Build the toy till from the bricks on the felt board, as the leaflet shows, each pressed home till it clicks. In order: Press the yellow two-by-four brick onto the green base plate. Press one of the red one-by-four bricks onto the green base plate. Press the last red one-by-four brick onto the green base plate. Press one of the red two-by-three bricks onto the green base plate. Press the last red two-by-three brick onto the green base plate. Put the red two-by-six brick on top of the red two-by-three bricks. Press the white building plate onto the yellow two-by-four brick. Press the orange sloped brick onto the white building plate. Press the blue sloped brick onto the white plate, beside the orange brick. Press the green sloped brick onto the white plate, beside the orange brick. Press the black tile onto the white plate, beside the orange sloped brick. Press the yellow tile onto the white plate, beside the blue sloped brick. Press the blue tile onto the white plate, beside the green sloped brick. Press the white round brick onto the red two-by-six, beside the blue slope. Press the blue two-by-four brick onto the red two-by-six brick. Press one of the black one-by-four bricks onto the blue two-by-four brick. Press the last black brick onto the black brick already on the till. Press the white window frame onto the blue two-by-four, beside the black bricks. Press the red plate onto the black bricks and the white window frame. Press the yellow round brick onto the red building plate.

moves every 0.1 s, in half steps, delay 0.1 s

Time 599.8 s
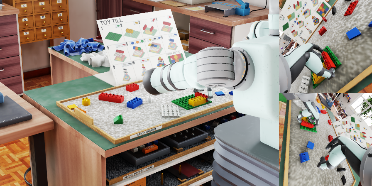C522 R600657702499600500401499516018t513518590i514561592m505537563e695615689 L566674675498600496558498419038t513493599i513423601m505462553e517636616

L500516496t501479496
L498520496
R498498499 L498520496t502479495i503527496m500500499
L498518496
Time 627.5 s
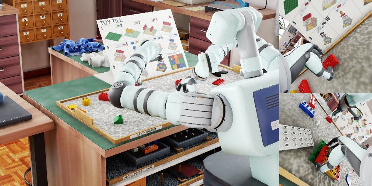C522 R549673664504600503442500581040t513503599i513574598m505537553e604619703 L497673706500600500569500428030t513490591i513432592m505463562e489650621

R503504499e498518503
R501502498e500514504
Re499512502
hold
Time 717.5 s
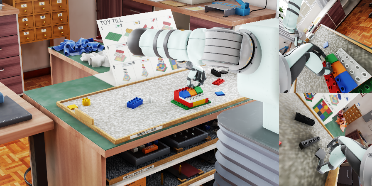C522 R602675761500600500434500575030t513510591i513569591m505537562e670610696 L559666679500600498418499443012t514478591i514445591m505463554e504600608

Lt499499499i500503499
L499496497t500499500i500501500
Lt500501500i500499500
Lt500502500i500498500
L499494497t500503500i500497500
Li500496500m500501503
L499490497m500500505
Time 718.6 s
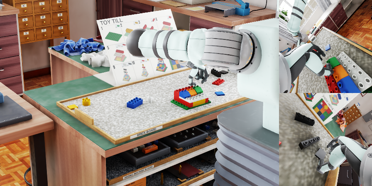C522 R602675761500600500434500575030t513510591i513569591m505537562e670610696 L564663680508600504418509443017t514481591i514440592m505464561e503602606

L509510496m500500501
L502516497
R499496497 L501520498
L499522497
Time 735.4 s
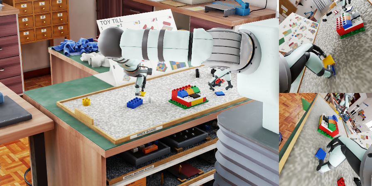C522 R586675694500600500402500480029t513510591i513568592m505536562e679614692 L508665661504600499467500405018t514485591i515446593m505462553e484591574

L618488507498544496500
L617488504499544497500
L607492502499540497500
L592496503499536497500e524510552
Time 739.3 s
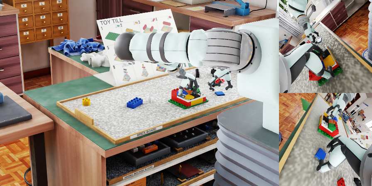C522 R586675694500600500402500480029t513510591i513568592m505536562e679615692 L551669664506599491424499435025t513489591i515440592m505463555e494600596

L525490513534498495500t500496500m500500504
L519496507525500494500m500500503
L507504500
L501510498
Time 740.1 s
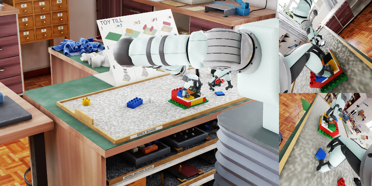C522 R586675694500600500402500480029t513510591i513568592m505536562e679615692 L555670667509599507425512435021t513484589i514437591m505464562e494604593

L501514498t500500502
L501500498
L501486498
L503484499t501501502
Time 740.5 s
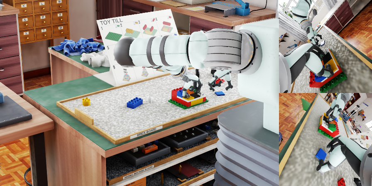C522 R586676694500600500402500480029t513510591i513568592m505536562e679615692 L555669667509599507424511435020t513483590i514437591m505464562e494604594

L502488497
Lt500500499
hold
R499498497t500503500i500497500 L499496497t500498499i500502500
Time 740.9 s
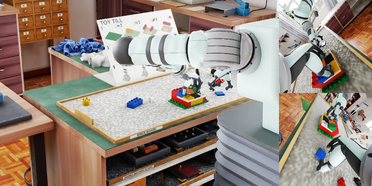C522 R586675694500600500402500480029t513510591i513568592m505536562e679615692 L555668667509599507424512436021t514484591i514437591m505464562e493603593

R499508497t501505500i501495500 L501482498t500497499
R499516497t501506500i501495500 L497468498502498501500t500498500
R501514498i501495500 L478472501501494503500i500502500
R501508498i500495500 L456484503498486503500i500501500
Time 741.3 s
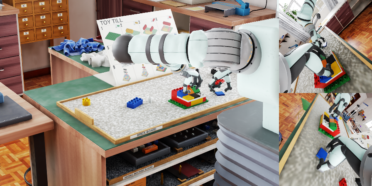C522 R586678694500600500402500480023t513514591i514564592m505536562e679616691 L555665667509599508425512435018t514482590i514439591m505464562e493601593

R499502497i500495500 L430492507495478504500e487480483
Rt500501500i501495500 L410496508495472504500e486480480
Rt500502500i501495500 L401500512494470506500
Rt500504500i500497500 L400504514494470506500
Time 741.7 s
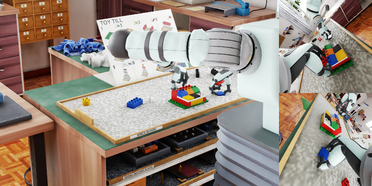C522 R586679694500600500402500480017t514517591i514558592m505536562e678617691 L537663669505600506438507422017t514482590i514440591m505464562e489596587

Rt500501499i500499499 L408516512494472506500
Rt500503498i500497498m500500498 L419528509495474504500
Rm500500497 L440532506496480502500
Rt501505499i501495499 L458530503498486503500
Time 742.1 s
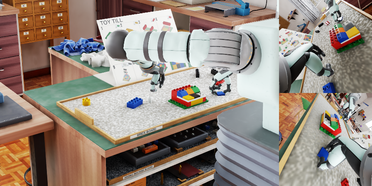C522 R586679694500600500402500480016t514518591i514557591m505536561e678617691 L518668672501600501455502411017t514482590i514440591m505464562e489598586

R501492498i501494498m500500497 L478522501
R501484498t500504499m500500497 L496510500
R501474498 L501502498
R499466494500498500500m500500497
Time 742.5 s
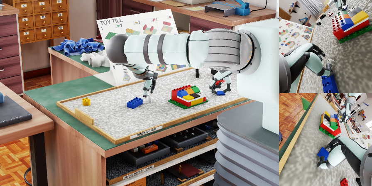C522 R586678694500600500402500480016t514518591i514558592m505536558e679616692 L513672673500600501459501409017t514482590i514440591m505464562e489600586

R484460481498490499500 L502498497500500500500
R465456465496480500500
R445456448494470499500m500500498
R432458435495462497500
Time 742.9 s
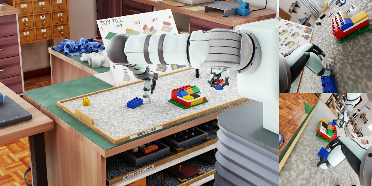C522 R581668689501600498405500469016t514518591i514558592m505536555e671613695 L514672673500600501459501409017t514482590i514440591m505464562e489600586

R431472432493462496500
R439490439493466496500m500501499
R454502453496472500500 L501496498
R470510468497482501500
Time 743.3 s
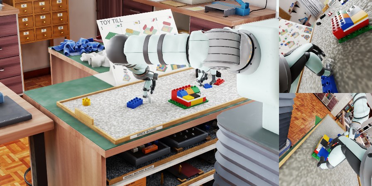C522 R568664677504600494415501447016t514518591i514558592m505537554e657614696 L513673673500600501459501409017t514482590i514440591m505464562e489600586

R487516483498492499500
R497520493
R501512498
R503502499
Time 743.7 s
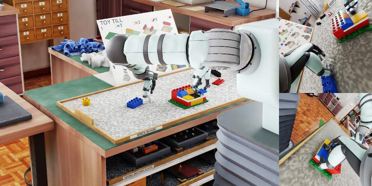C522 R564668672506600493421500439016t514518591i514558592m505537553e650617695 L513672673500600501459501409017t514482590i514440591m505464562e489600586

hold
hold
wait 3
R503498499 L504496498
hold
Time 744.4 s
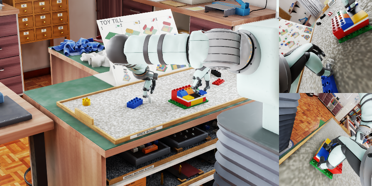C522 R564669673506600493420500440016t514518591i514558592m505537553e651618695 L513673673500600501459501409017t514482590i514440591m505464562e489600586

L503498499
hold
hold
R496498500500496500500
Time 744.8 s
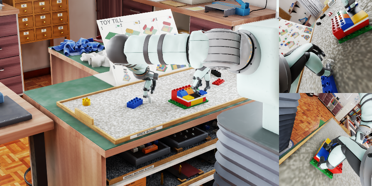C522 R564669673506600493420500440016t514518591i514558592m505537553e651618695 L514673673500600501459501409017t514482590i514440591m505464562e489600586

R493498500497494501500
hold
R501500498
R501502498
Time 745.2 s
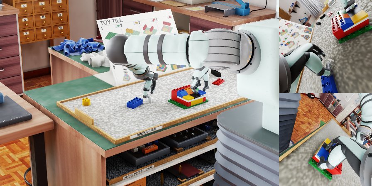C522 R563669673506600492422499437016t514518591i514558592m505537553e649618695 L514673673500600501459501409017t514482590i514440591m505464562e489600586

R501502498
R501500498
R501500498
hold
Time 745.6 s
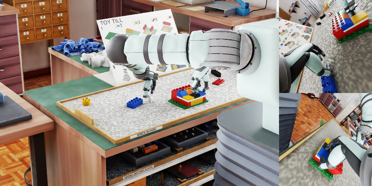C522 R563670673505600492422499437016t514518591i514558592m505537553e649619695 L514673673500600501459501409017t514482590i514440591m505464562e489600586

hold
R501498498t499502499i500497499
R501496498t500500501i500499500
Rt500499500i500501500
Rt500498500i500502500
R501496498t500497500i500503500
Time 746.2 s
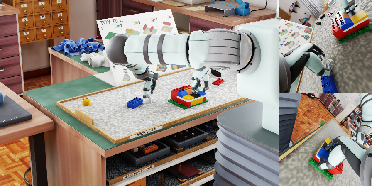C522 R563670673506600492422499437017t514518592i514558592m505537553e649619695 L514673673500600501459501409017t514482590i514440591m505464562e489600586

R501494498t499497500i499505500m500499503
R501488498t499499499m500500505
R499484497500500504500i500502500m500500505
R488486485501500517500m500500505
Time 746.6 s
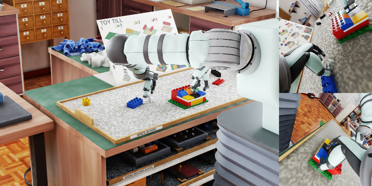C522 R562668673504600492422498438022t513515591i513563592m505537558e650618695 L514673673500600501459501409017t514482590i514440591m505464562e489600586

R476492474501500529500m500500504
R482498480501500522500m500500503
R495504492m500500502
R501512498
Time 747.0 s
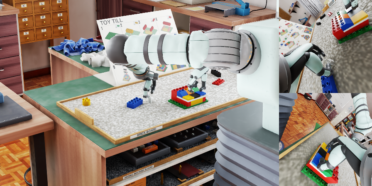C522 R558668669490599493423488437022t513515591i514563592m505537561e651622693 L514673673500600501459501409017t514482590i514440591m505464562e489600586

R501514498
R501516498
R501520498
R501516498
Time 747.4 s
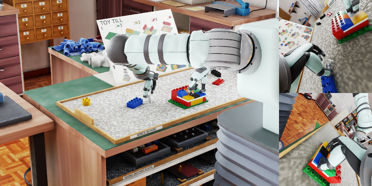C522 R559670669490599493423488438020t513517589i514563592m505537562e651624692 L514672673500600501459501409017t514482590i514440591m505464562e489600586

R501512498
R498498499497500501500t501499502
R499484497t501498503
R501482498
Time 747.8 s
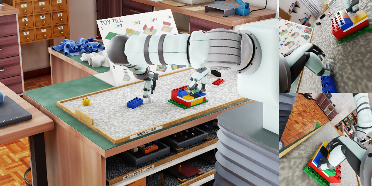C522 R558670670491599493423488438020t514516590i514563592m505537562e651624693 L514673673500600501459501409017t514482590i514440591m505464562e489600586

Rt500500501
Rt500501499
R502496497
R501494498t499498499i499502499 Lt500498500i500503500
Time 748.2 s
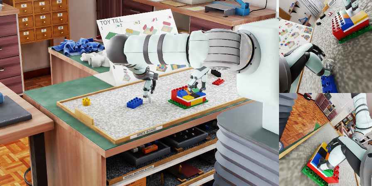C522 R559668669490599492423488438021t514516591i514563592m505537562e652623693 L514672673500600501459501409017t514482590i514440591m505464562e489600586

R501474498t499492501i499508501 L501510498t501496500i501505500
R502456501500502500500t499487507i499513507 L501520498498500499500t501496500
R509464520500514500500t500486511i500516513 L503518499t501496500i501505500
R519478542501528498500t501485511i500512511 L503510499i500505500
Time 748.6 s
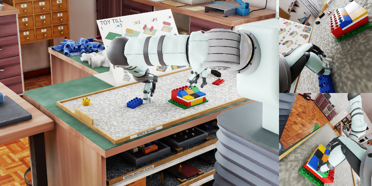C522 R559662670490599493421488439035t513507595i513573597m505537562e652620694 L514676673501600500459500409012t514478590i515444591m505464562e490602586

R530490565502542497500t501490507 L504504498t500498500i500505500
R538496584502554497500t501495503i500503501 Lt500498500i500505500
R540498592502562497500t499500501 Lt500497500i501505500
R540498595502564497500t499499500i500501500 Lt500501500i500501500
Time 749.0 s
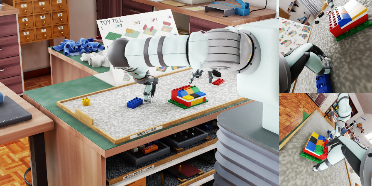C522 R566661689491600498403491477053t514495604i513584605m505537562e665614696 L514677673500600500459500409006t515475591i515450592m505464562e490603587

R540502595500564496500t499499500 Lt500499499i500502499
R540508595500564496500 Lt501496498i501504497m500500497
R539510597500564496500 Lt501494498i501505497
R539510597500564496500 L501496498
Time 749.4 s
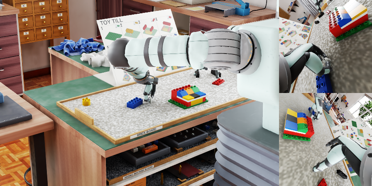C522 R574662708493600501402493519054t513494604i513584605m505537562e672612695 L514677673500600500459500409005t515475590i515451591m505464561e490603587

R539508597500564496500 L501490498t500494498i501506498m500500497
R539508597500562496500 L499484497
R540510595498564496500 L499474497m500500497
R539510594498564496500 L504464498i501506497m500500497
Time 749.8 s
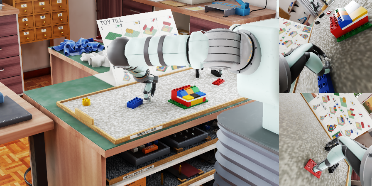C522 R584665733497600501427497568054t513494604i513584605m505537562e673612695 L514674673500600500459500409005t515475590i515451592m505464557e489601586

R535508587499558497500 L522458499500510500500e500476507
R531508575499550497500 L542458500500522500500
R524508557499538497500 L564456502500534500500m500499498
R516510538499526497500 L581458503500542500500
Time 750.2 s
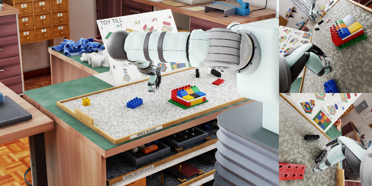C522 R591667750499600500457500590054t513494604i513584605m505537562e668613695 L522665673500600500445500416005t515475590i515451592m505463554e490597588

R507512519501514498500 L582474501500542500500
R502512504 L572490502500538500500
R500506496 L556496501500530500500
L539498498500520500500
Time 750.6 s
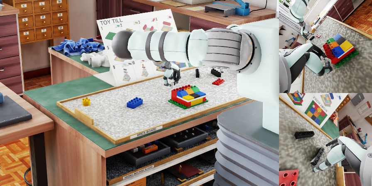C522 R592670753500600500463500593054t513494604i513584605m505537562e666615695 L538662674499600500424500435005t515475590i515451592m505463553e494599595

L520502498501510498500
L507506497
L499504497
hold
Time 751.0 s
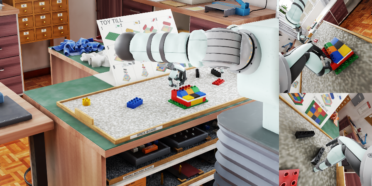C522 R592670753500600500463500593054t513494604i513584605m505537562e666615695 L541664674500600500421500439005t515475590i515451592m505463553e495600596

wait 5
R499496497
L498496496
hold
hold
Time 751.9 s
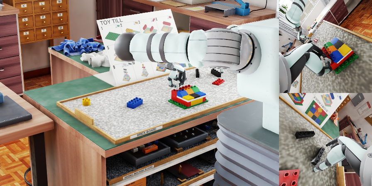C522 R592670753500600500462500593054t513494604i513584605m505537562e666615695 L540664674500600500421500439005t515475590i515451592m505463553e495601596

hold
L503500495501500498500
L504504493503500495500
L502504492
L501502494
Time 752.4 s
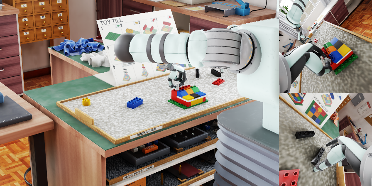C522 R592670753500600500462500593054t513494604i513584605m505537562e666615695 L541664674502600501421502439005t515475590i515451592m505463553e494602595

L501502498
L501504498
hold
R499496497 L499502497
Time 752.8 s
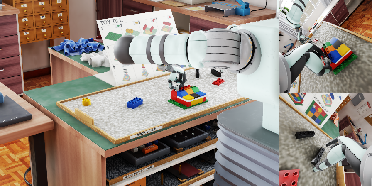C522 R592670753500600500462500593054t513494604i513584605m505537562e666615695 L541665674502600502421503439005t514475590i515451592m505463553e494603595

hold
hold
L499502497498500499500t502492497i502508495
L499504497t502487494i502513492
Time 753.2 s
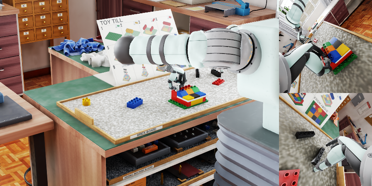C522 R592670753500600500462500593054t513494604i513584605m505537562e666615695 L541665674503600501421503439005t514474590i515451592m505463553e494603595

L500506496t502484492i503515490
L502508497i502516490
L502510497t503483492
L500512496
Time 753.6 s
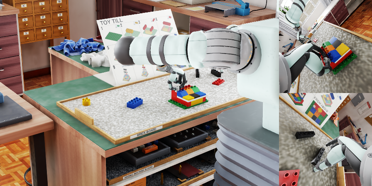C522 R592670753500600500462500593054t513494604i513584605m505537562e666615695 L541666674503600501421503439005t514474590i515451591m505463553e495604595

L499514497
L499512497
L499508497
L499504497
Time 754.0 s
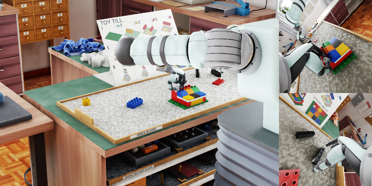C522 R592670753500600500462500593054t513494604i513584605m505537562e666615695 L541666674503600501421503439005t515474590i515451591m505463553e495604595

hold
hold
L500500496t501487494i502513493
L502498497t501495498i501505498
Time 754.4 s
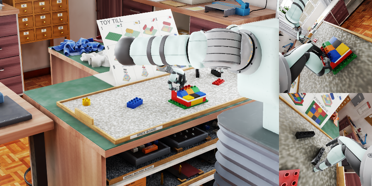C522 R592670753500600500462500593054t513494604i513584605m505537562e666615695 L541666674503600501421503439005t515474590i515451592m505463553e495604595

Lt500501500i499500500
Lt500502500i498498500
L499498497t500503501i499498500
Lt500503501i500497500
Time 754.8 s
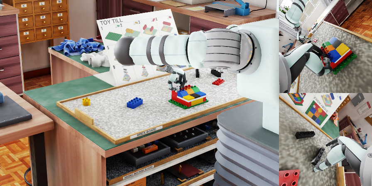C522 R592670753500600500462500593054t513494604i513584605m505537562e666615695 L541666673503600501421503439007t515476590i515450592m505463553e495604595

L501496498t499504500i499496500
L501494498t500501499e501492506
L499486497i499496500m500501504
L499476497t500499500m500501506
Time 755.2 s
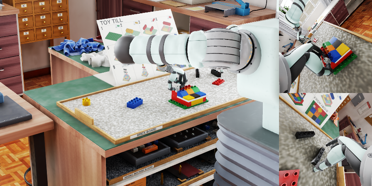C522 R592670753500600500462500593054t513494604i513584605m505537562e666615695 L541666674503600501421503439012t514479590i514446592m505463553e495603595

L499472497m500501506
L502476497m500500505
L502486497m500500504
hold
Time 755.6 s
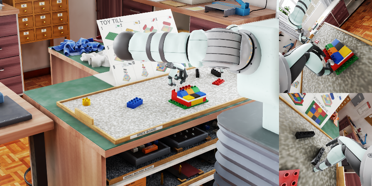C522 R592670753500600500462500593054t513494604i513584605m505537562e666615695 L541661674503600501421503439012t514478590i514443592m505464560e494600595

hold
L489492495500486500500t499505501i499494500
L476490493500470500500t499510501i499489500
L467492489499456502500t498509500i499489499
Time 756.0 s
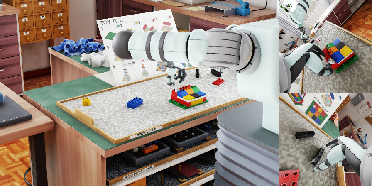C522 R592670753500600500462500593054t513494604i513584605m505537562e666615695 L538660673503600501428503430019t513483591i514438592m505464562e492597593

L457496486499444502500t498507499
L453496485500438500500
L452498487499438502500t501502500
L452506487499436502500t501501500
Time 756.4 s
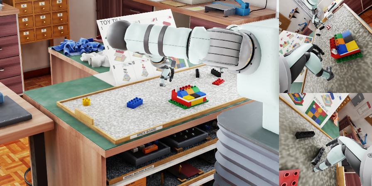C522 R592670753500600500462500593054t513494604i513584605m505537562e666615695 L528660671501600501466501406029t512489591i513431591m505464562e489588587

L452512487499434502500
L452514487500434500500
L452514487500436500500
L452516487499436502500
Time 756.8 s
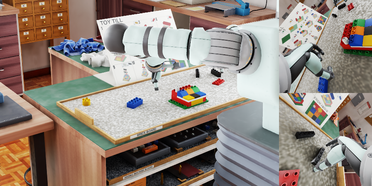C522 R592670753500600500462500593054t513494604i513584605m505537562e666615695 L518663668501600501509501400030t513490591i513431591m505464562e487591584

L452516487499434502500
L452516487499434502500
L452514487499436502500
L458514488500442500500
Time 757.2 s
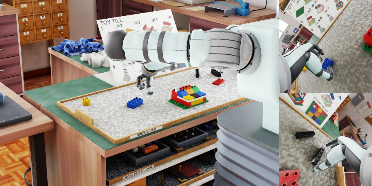C522 R592670753500600500462500593054t513494604i513584605m505537562e666615695 L506667666500600500560500420030t513490591i513431591m505464562e488597584

L462516489500448500500
L470518491497460501500
L481518493497474501500
L491510495500486500500e505502510
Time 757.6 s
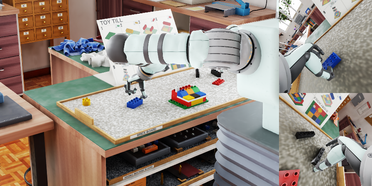C522 R592670753500600500462500593054t513494604i513584605m505537562e666615695 L499671664500600499580500440030t513490591i513431591m505464562e489599586

L499502497
hold
hold
hold
L501510498t500495500i500505501
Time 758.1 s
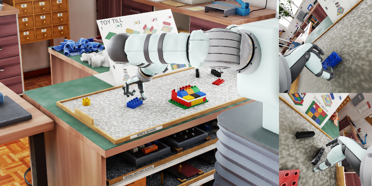C522 R592670753500600500462500593054t513494604i513584605m505537562e666615695 L499672664500600500583500444030t513490591i513431591m505464562e490599587

L501520498502500501500
L501518498t501495500i501505500
L501512498t501497500i501505500
L501506498i501505500
